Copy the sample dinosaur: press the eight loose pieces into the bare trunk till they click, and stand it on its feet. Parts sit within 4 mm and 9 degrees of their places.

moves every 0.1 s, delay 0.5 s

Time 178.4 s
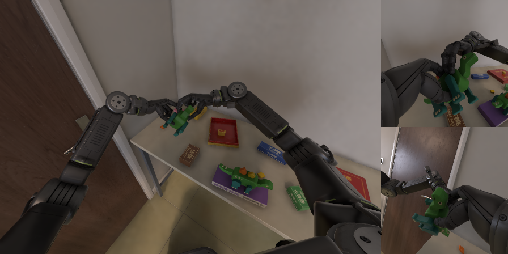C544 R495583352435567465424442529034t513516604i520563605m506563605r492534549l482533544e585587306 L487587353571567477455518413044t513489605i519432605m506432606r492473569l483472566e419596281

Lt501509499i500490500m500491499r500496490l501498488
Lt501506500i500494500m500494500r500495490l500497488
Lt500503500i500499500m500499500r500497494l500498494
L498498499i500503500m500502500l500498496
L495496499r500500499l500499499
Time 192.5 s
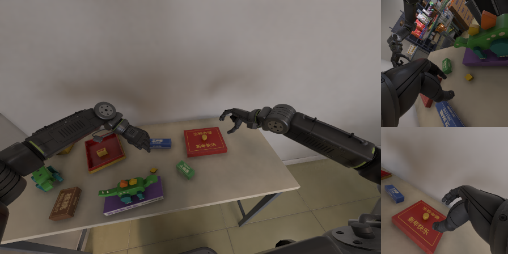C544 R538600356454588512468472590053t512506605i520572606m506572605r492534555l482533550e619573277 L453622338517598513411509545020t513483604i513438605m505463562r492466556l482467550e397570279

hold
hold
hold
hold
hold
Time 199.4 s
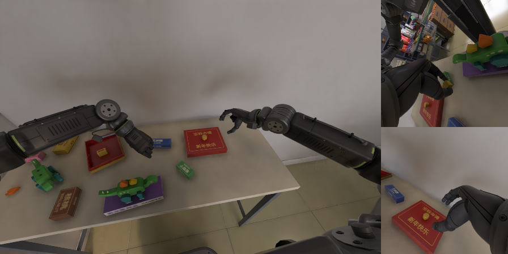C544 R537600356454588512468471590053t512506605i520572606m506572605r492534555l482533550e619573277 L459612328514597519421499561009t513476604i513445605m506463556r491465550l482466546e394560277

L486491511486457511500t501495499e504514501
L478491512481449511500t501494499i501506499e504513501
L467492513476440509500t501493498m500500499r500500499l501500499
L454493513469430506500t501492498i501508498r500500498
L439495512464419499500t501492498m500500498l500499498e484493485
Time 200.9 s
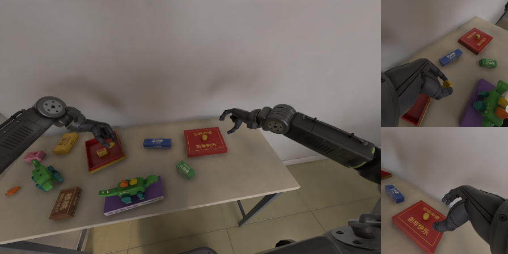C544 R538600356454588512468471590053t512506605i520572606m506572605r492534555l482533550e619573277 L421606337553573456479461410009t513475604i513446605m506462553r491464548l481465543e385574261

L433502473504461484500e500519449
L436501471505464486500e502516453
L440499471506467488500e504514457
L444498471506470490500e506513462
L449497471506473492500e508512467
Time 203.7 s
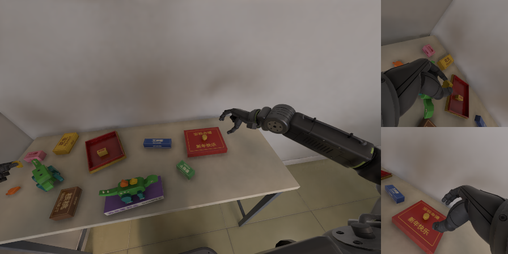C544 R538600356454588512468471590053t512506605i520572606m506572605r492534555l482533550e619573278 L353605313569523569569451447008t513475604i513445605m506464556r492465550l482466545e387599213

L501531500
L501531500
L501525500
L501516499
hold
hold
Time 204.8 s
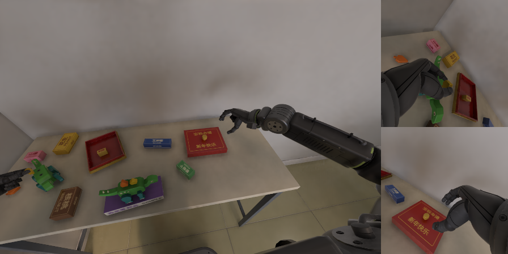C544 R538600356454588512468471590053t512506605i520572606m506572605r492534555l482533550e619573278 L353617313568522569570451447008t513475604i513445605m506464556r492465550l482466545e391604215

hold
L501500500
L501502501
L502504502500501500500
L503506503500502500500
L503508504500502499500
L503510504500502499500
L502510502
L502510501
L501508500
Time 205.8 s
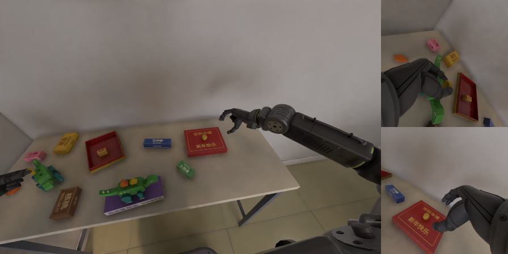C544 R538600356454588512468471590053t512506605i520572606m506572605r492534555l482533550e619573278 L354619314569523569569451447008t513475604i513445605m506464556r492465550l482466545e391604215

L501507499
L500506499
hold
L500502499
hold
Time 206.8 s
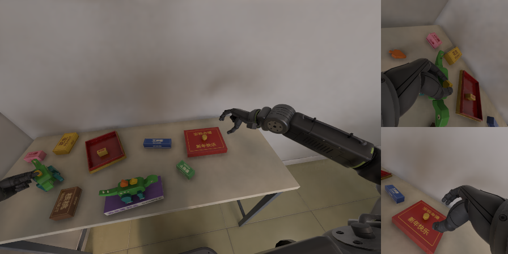C544 R538600356454588512468471590053t512506605i520572606m506572605r492534555l482533550e619573278 L354625315570522567568450445009t513475604i513445605m506464556r492465550l482466545e392606218

Lt500501500i500501500
Li500499500
Lt500502500i500498500
hold
hold
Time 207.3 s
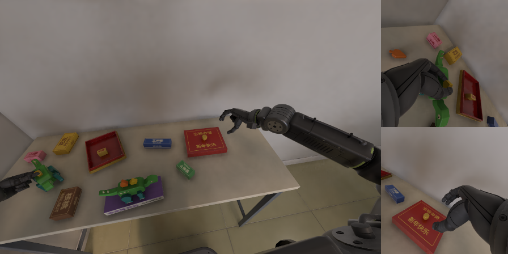C544 R538600356454588512468471590053t512506605i520572606m506572605r492534555l482533550e619573278 L355625315570522567568450446009t513475604i513445605m506464556r492465550l482466545e392606218

L500499499501500501500t500502500m500500502r500500502l500500501
L500497499502500503500m500500504r500502503l500501502
L501496498507500508500t500502500m500500504r500501504l500502503
L502496498513499514500i500499500m500500502r500501503
L503497498518498520500m500500502l500500501
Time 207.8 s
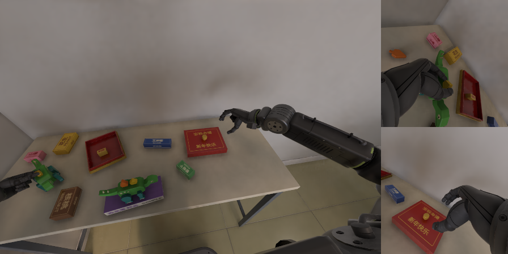C544 R538600356454588512468471590053t512506605i520572606m506572605r492534555l482533550e619573278 L355625315570522567568450446012t513477604i513443605m506463557r492465550l482466545e392606218

L503498497521498524500r500500501l501500501
L502498497521498523500r500500501
L502499498518498520500l500500501
L501499499513498514500
L501500499508499508500
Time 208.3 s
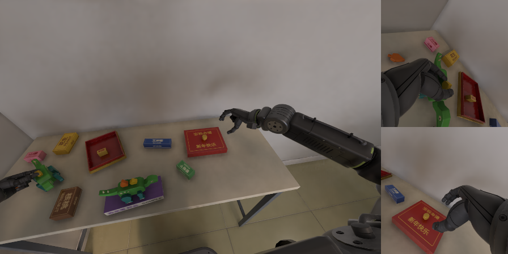C544 R538600356454588512468472590053t512506605i520572606m506572605r492534555l482533550e619573278 L355624315569523569571459443014t513479604i513442605m506464560r492466554l482468548e394608217

Ll500499501
hold
hold
hold
Lt500498500i500503500
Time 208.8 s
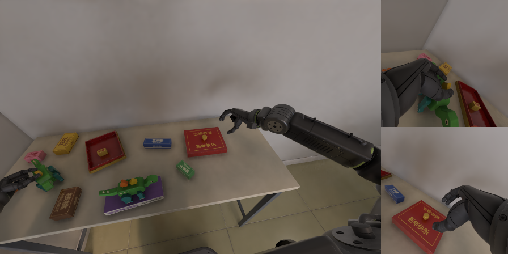C544 R538600356454588512468472590053t512506605i520572606m506572605r492534555l482533550e619573278 L355624315560523577579498439015t513479604i513441605m506464562r492466555l482468549e403616218

Lt500496500i500505500
Lt500496500i500505500
Lt500496500i500505500
Lt500496500i500505500
Li500506500
Lt499496500
L501499499t500497499i501504498
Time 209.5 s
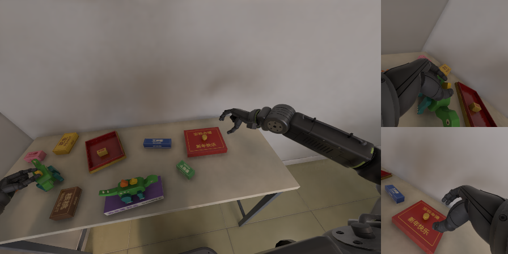C544 R538600356454588512468471590053t512506605i520572606m506572605r492534555l482533550e619573278 L355624315559522577579500439012t513478604i513444606m506464562r492466555l482467550e405617219

Lt500493498i501508497m500500498r500500498l501500498
Lt501491497i502510496m500500497
Lt501490497r500500497
L500501499t500491497i501509497m500500497l500500498
L500503499t499491497i501509497r500500498
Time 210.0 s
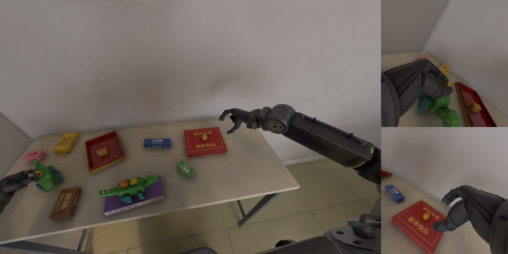C544 R538600356454588512468471590053t512506605i520572606m506572605r492534555l482533550e619573278 L355624315559522577579500439005t513474605i513449606m506464562r492466555l482467550e405617219

L501506499t499491497i501510496m500500497r500500498l500500498
L501508499499500500500i502511496r500500498l501499498
L501509499m500500497r500500498
L500510499r500500498l500500498
hold
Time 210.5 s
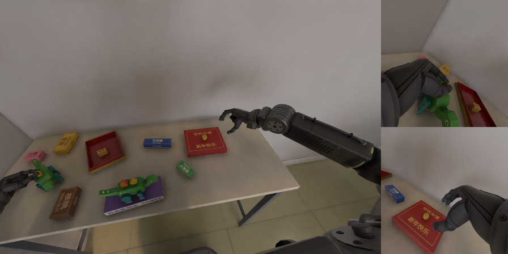C544 R537600356454588512468471590053t512506605i520572606m506572605r492534555l482533550e619573278 L355623315559522577579501439000t514470603i514453604m506464559r492466553l482467548e404617219

Lt498490497m500499498r500499498l500500498
hold
hold
L501503499t498495498i500506498
L501498500t500501500i500501500m500501501r500501501l500500501
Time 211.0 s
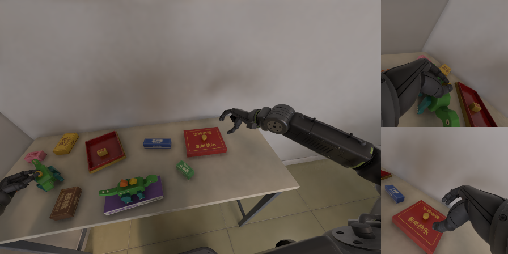C544 R537600357454588512468471590053t512506605i520572606m506572605r492534555l482533550e618574278 L355624315559522578579501439000t516470604i515452605m506463555r492466550l483466545e404618220

L500489500i500499500
L500478499t500502500i500498500
L499466498498500501500t500502500i500498500
L498460497496500502500t498508500i499492500m500500503r500500502l500500501
L492461495491499505500t498511501i499488500m500500505
L486467494484497509500t497509501i498490500m500500505r500499504l500501504e467467481
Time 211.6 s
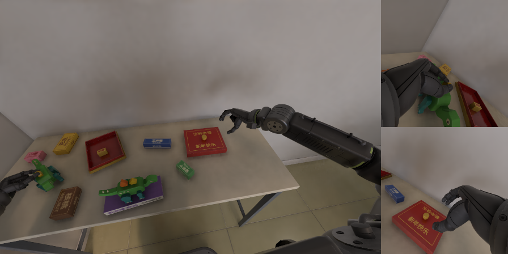C544 R537600357454588512468471590053t512506605i520572606m506572605r492534555l482533550e618574278 L355624315559522577579501439001t516470604i515452605m506463553r492466548l482466543e404618220

L477476491476495513500t498506500i499494500m499500505r500500503
L472485489470494517500t498503500m499500504l500500503
L468496488465493520500r500500502l500500501
L467504488463493522500l500500501
L466514489462492522500r499500502l500500502
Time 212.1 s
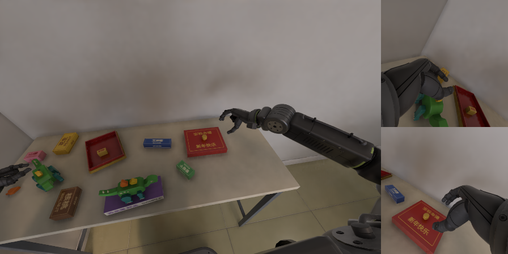C544 R537600356454588512468471590053t512506605i520572606m506572605r492534555l482533550e619573278 L354613314558527576580499439011t515477604i514444605m506464556r492467550l482466545e400613215

L465521489462492522500
L465529488462492522500r500500501
L465535487462492522500
L467538487465492521500
L471538489469493519500
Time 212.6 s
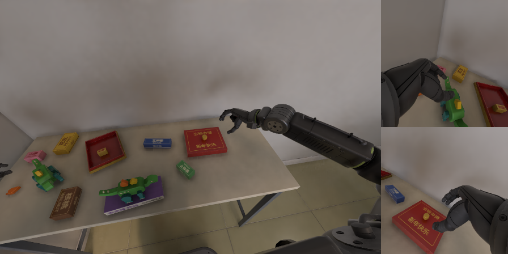C544 R538600357454588512468471590053t512506605i520572606m506572605r492534555l482533550e619573278 L344609311545562564584495446020t513484604i513438605m505464562r492466554l482467548e385595209

L479531492476495515500
L487524496483497510500
L494514498490498506500
hold
hold
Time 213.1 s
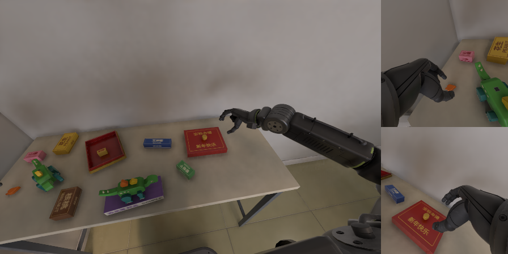C544 R538600356454588512468471590053t512506605i520572606m506572605r492534555l482533550e619573278 L328622305514597520591496459021t513484604i513438605m505464562r492466556l482467550e376580217

hold
hold
L501500500
hold
hold
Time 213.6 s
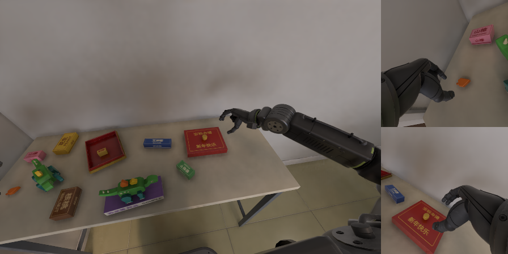C544 R538600356454588512468472590053t512506605i520572606m506572605r492534555l482533550e619573278 L321632302499600497593500464021t513484604i513438605m505464562r492466556l482467550e378584226

hold
L501501501
L501503503500501500500
L501507508
L500510511
L500513513
L501516512
L501518508
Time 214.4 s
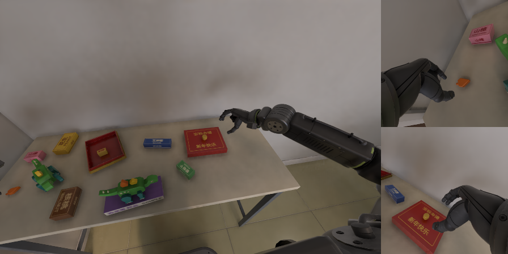C544 R538600356454588512468471590053t512506605i520572606m506572605r492534555l482533550e619573278 L321632302499600497593500464021t513484604i513438605m505464562r492466556l482467550e378584227

L501519505
L501518502
L500515500
L500512499
L500508499
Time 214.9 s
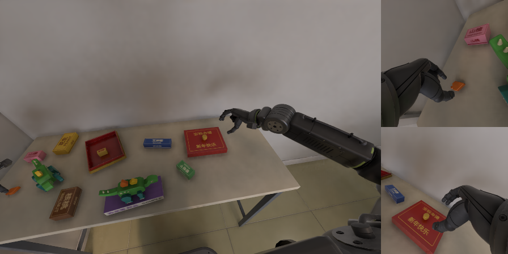C544 R538600356454588512468472590053t512506605i520572606m506572605r492534555l482533550e619573278 L321636306499600496593500463021t513484604i513438605m505464562r492466556l482467550e380587232

hold
L501502499
hold
L501501499500501500500i499500500
hold
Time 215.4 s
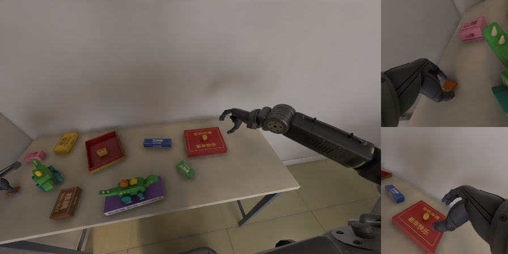C544 R538600356454588512468471590053t512506605i520572606m506572605r492534555l482533550e619573278 L321643308499600496593500463021t513484604i513438605m505464562r492466556l482467550e382590235

hold
hold
Lt500495500i500505500
hold
hold
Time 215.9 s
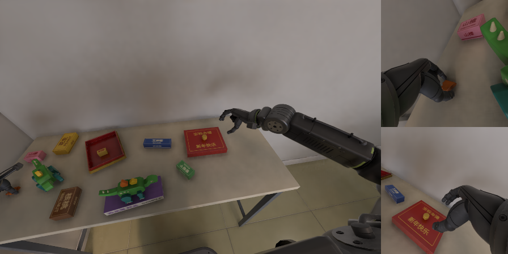C544 R538600356454588512468471590053t512506605i520572606m506572605r492534555l482533550e619573278 L321644308498600497593500463020t513483604i513438605m505464562r492466556l482467550e382591236

Lt500496500i500505500
Lt500496500i500505500
Lt500496500i500506500
Lt500496500i501507500
L501501498t500496500i501507500
Lt500497499i501507498
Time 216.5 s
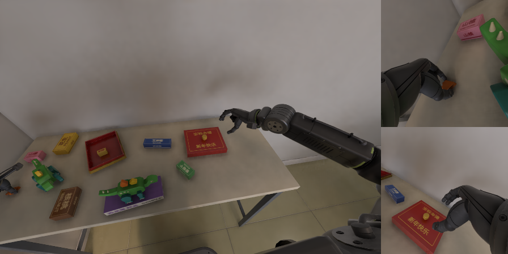C544 R538600356454588512468471590053t512506605i520572606m506572605r492534555l482533550e619573278 L321644308498600497593500463015t512479604i512440605m505464562r492466556l482467550e382591236

Lt501493498i502511497m500500498r500500498l501500498
Lt501489496i502514495m500500497
Lt502488496i502512496r500500497
L500499499t502487496i502513496m500500497l500500498
L500495499r500500498
L500488499t501487497m500500497r500500498l500500498
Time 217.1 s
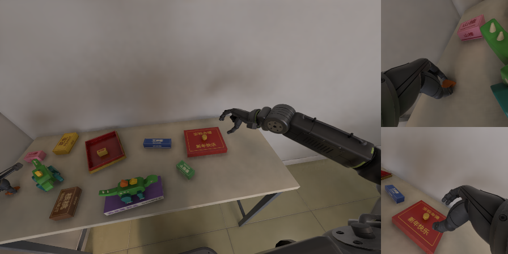C544 R537600356454588512468471590053t512506605i520572606m506572605r492534555l482533550e619573278 L321644308498600497593501463010t512476605i512443606m505464562r492466556l482467550e382591235

L501478499
L502469497501500499500i501512497m500500497r500500498l501499498
L504463494502501497500
L507461488505502493500m500500498r500500498l500500498
L511462481507503489500
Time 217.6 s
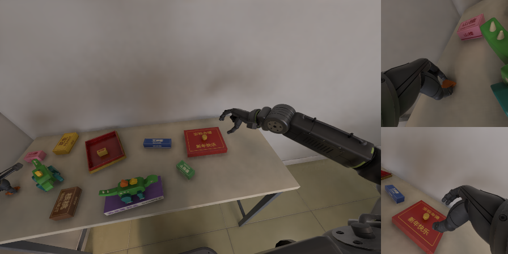C544 R538600356454588512468471590053t512506605i520572606m506572605r492534555l482533550e619573278 L321644308498600497593500463009t513476604i513445605m505464558r492466553l482467548e382591235

L515464475511505483500
L520467471514506479500i502513496m500499499r499499499l500499499
L523470473518507475500
L526472476522506472500
L527475482525505469500
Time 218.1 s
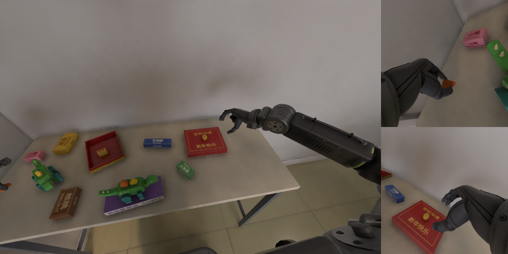C544 R538600356454588512468472590053t512506605i520572606m506572605r492534555l482533550e619573278 L322633306501600498592498462009t513475604i512444606m505464554r492466550l483466545e379586231

L527479486529503468500t501488496r500499499l500499499
L526484495532500467500
L525490505534497466500
L524496518536493466500
L523504531536490467500
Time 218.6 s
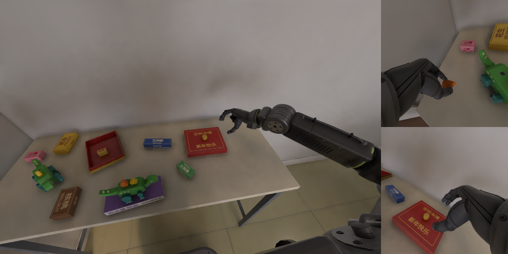C544 R538600356454588512468471590053t512506605i520572606m506572605r492534555l482533550e619573278 L330621297528594517587482454009t513475605i512445605m505463553r491466548l482465543e376577213

L521509542534487469500
L518514547530486473500
L514514545524487478500
L510512536517490484500
L507509525511493490500
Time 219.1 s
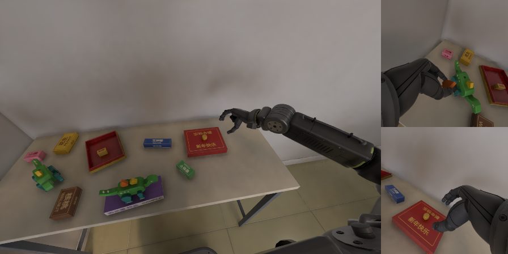C544 R538600357454588512468471590053t512506605i520572606m506572605r492534555l482533550e619573278 L342614298563559551576468443010t513476604i512445605m505463553r491465547l482464543e383592209

hold
hold
L501500501501499499500
hold
hold
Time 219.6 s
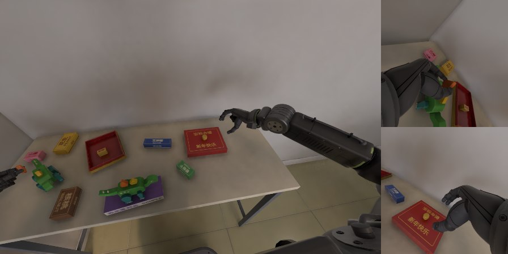C544 R538600356454588512468472590053t512506605i520572606m506572605r492534555l482533550e619573278 L348616314566513574573465442010t513476604i512445605m505463553r491465547l482464543e395609220

hold
hold
hold
hold
L501501499
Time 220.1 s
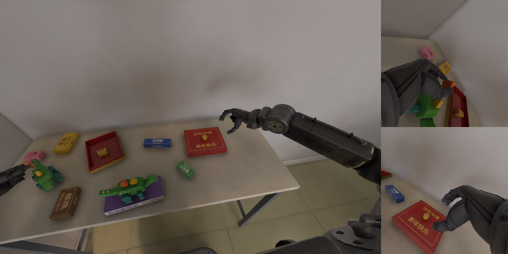C544 R538600356454588512468472590053t512506605i520572606m506572605r492534555l482533550e619573278 L349618319563503578573464443010t513476604i512445605m505463553r491465547l482464543e397611223

L501503499500499500500
L501506499
L501508499501499499500
L501510499501499499500
L501511499501499499500
L501511499
L501510499
L501508499
L501507499
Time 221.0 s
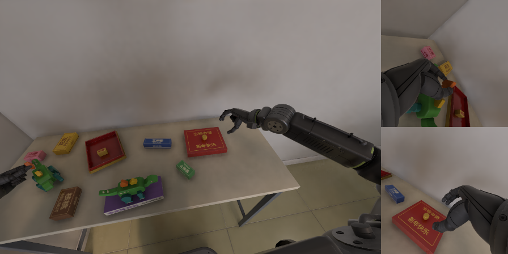C544 R538600356454588512468471590053t512506605i520572606m506572605r492534555l482533550e619573278 L349619319562503578574464443010t513476604i512445605m505463553r491465547l482464543e397612224

L501505499
L500504499
L500502499
hold
hold
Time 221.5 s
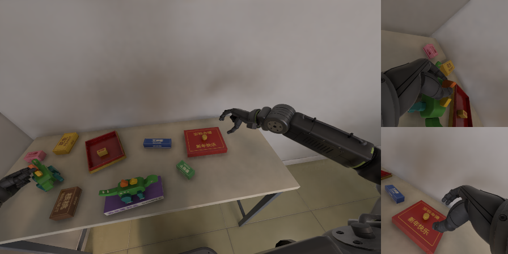C544 R538600356454588512468471590053t512506605i520572606m506572605r492534555l482533550e619573278 L349624319561502579574464443010t513476604i512445605m505463553r491465547l482464543e399613225

hold
hold
hold
L500500499
hold
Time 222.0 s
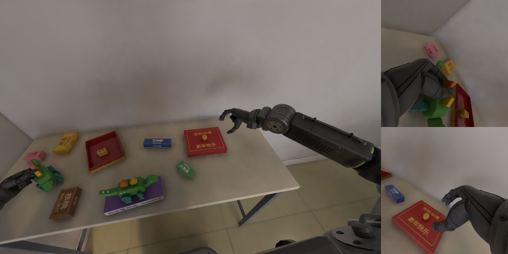C544 R538600356454588512468471590053t512506605i520572606m506572605r492534555l482533550e619573278 L349625319561502579574464443010t513476604i512445605m505463553r491465547l482464543e399614225

hold
Lt500490498i501509498r500499500
Lt500497499i500503499
Lt500501500i500499500r500501500
Lt500501500i500499500r500501500
Lt500502500i500498500
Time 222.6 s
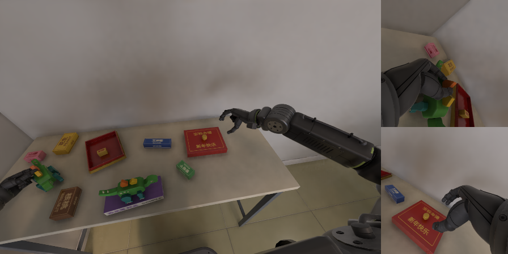C544 R538600356454588512468471590053t512506605i520572606m506572605r492534555l482533550e619573278 L349625319561502579574464443010t513476604i512445605m505463553r491465547l482464543e399613225

Lt500502500i500498500
Lt500503500i500497500
Lt499503500i500498500
hold
hold
hold
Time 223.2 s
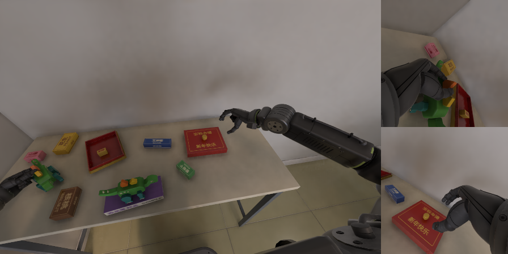C544 R538600356454588512468471590053t512506605i520572606m506572605r492534555l482533550e619573278 L349626319561502579574464443013t513478605i512443605m505463553r492465547l482464543e399613225

L500498499501500501500t499502500
L500497499503500503500
L500496499506500508500
L500496499510500513500
L500495500513499517500
L500496500514499519500
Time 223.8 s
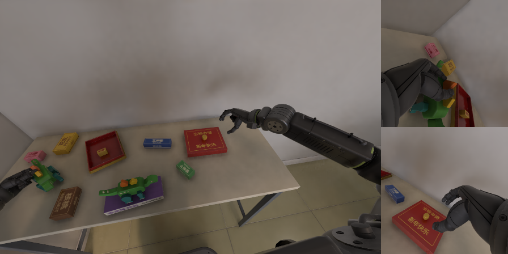C544 R538600356454588512468471590053t512506605i520572606m506572605r492534555l482533550e619573278 L349626319561502579574464443016t513480604i512440605m505463553r492465547l482464543e399613225

L500497500513499517500
L501498500511500514500t499500500
L501498500507500509500
Lt498500500
hold
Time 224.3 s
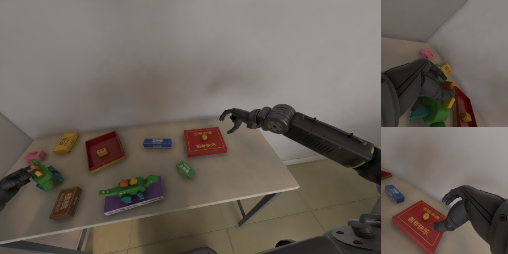C544 R538600356454588512468471590053t512506605i520572606m506572605r492534555l482533550e619573278 L349624319561502579578481441017t513481604i512440605m505463553r492465547l482464543e401615228

hold
Lt498501500
hold
Lt499496500i500506500m500501510r500501508l501503508
hold
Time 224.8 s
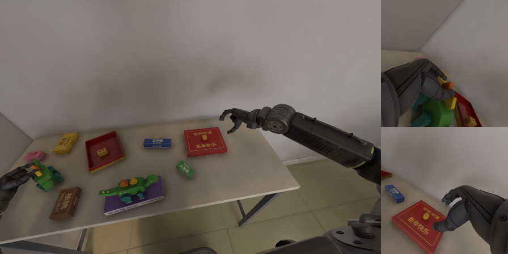C544 R538600356454588512468471590053t512506605i520572606m506572605r492534555l482533550e619573278 L349623319560502580580500440016t514480604i512440605m505463553r492465547l482464543e404616232

Lt500496500i501506500
Lt500501500i501506500l500500502
Li501506500r500500501
Li501506500
Li500506500
Li500506500
Lt500494499i500505498m500500499r500500499l500500499
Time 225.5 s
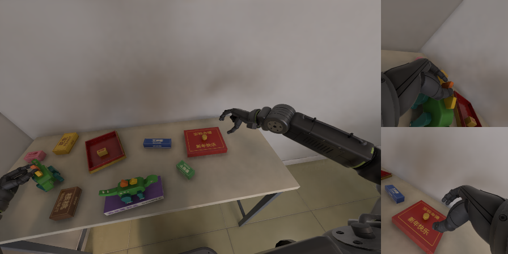C544 R538600356454588512468471590053t512506605i520572606m506572605r492534555l482533550e619573278 L349623319560502580580500440010t513477604i513446606m505464562r492466555l482468550e404617232

Lt501489498i502509496m500500497r500500497l500500498
L501500499t501488497l501500498
L501501499t501487497i502510496m500500497l501500498
L502503499t500488497m500500497r500500498l501500498
L502505499i501511496r500500498
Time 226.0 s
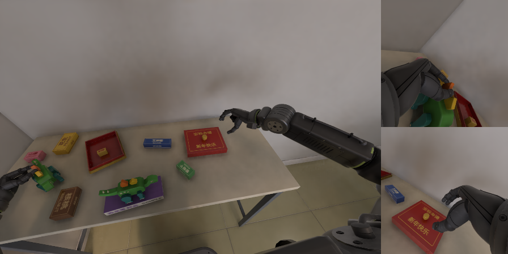C544 R538600356454588512468471590053t512506605i520572606m506572605r492534555l482533550e619573278 L349623319560502580580500440009t513480605i513453606m505464563r492466556l482467550e404616232

L502507499t500488497i502512496m500500497r500500498l500500498
L502508499t499486496i502515494r500500498l500500498
L501508499t499484496i502517493m500500497r500500498
Lt498483495i502519492r500500498l500500498
Lt498481494i504521491m500500498r500499498l500499498
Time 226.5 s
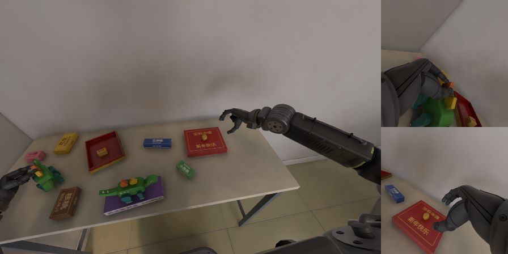C544 R538600356454588512468471590053t512506605i520572606m506572605r492534555l482533550e619573278 L349624319560502580580500440006t514477604i514453606m505463558r492466552l483467547e404617232

Lt500480493m500499498
hold
Lr500499499l500499499
hold
L501507499
L501508499
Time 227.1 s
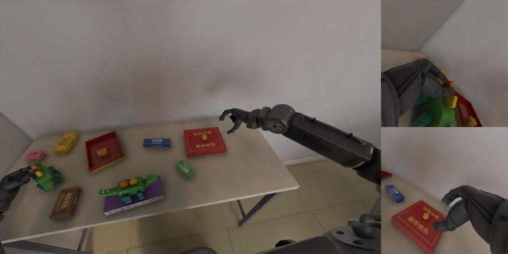C544 R537600357454588512468471590053t512506605i520572606m506572605r492534555l482533550e618574278 L349624320560502580580501440006t515476604i514452606m505463554r492466549l482467544e403617233

L501510499i504522490r499499499l500499500
L501511499499501499500
hold
hold
hold
hold
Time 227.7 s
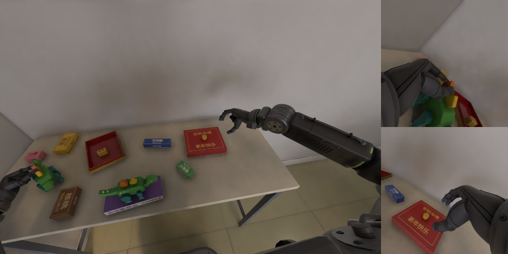C544 R537600357454588512468471590053t512506605i520572606m506572605r492534555l482533550e618574278 L349625320560502580580501440006t516475604i514452606m505462553r492465547l482466543e403617233

L501506500t499490497i502512496
L501501500t499500500i500501500
L501491500t500501500i500499500
L501480500t499502500i499499500
L503468499499501501500t500502500i499498500
L507461499499502504500t499504500i499494499m500500502r500500501l500500501
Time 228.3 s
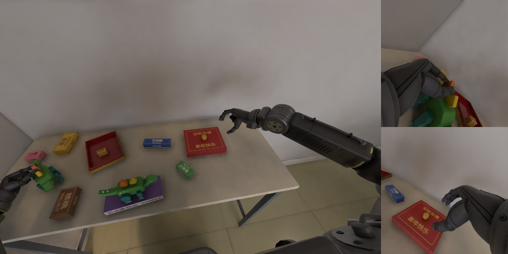C544 R537600357454588512468471590053t512506605i520572606m506572605r492534555l482533550e618574279 L348625320560501580580501440006t517475604i514451606m505462553r491464547l482465543e403616234

L517462500497505509500t498509500i499488499m500501504r500501503l500501503e493495482
L528466503495509514500t497513500i499485499m500502505r500502506l501503504
L542473506491513521500t497516500i499483500m500501505r500500504l500501503
L555478509489517527500t498518500i500483500m500500505r500500502
L565481510488519533500t499518499i500482499m500499504r500500502l500500501
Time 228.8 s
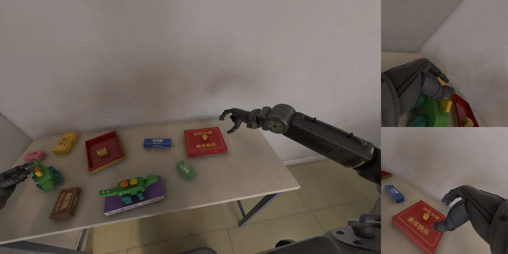C544 R538600356454588512468472590053t512506605i520572606m506572605r492534555l482533550e619573278 L350619319561503579579500439010t517478604i514449607m505462553r491464547l482465543e404617230

L571483511487521536500t499515498i500483498l501500502
L574484511488520537500
L576485511489520537500t500504499r500500502
L578486511491519537500l500500501
L578486511492519536500
